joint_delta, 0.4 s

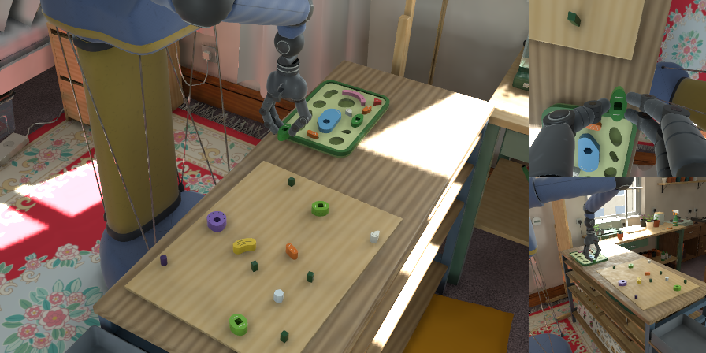R joints 100 21 -118 126 -65 -6 -1, 540 -34 79, -1 0 -100, -98 -20 1, 24, tips 0 -24 176, 15 22 177, -15 22 178. Torso joints 791. Base. Camera 1456 -1328 1185, -47 62 -63, 79 61 1

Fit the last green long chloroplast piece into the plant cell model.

R491411523474500510421486t500508497i500494498m500494498 T499 B500500500
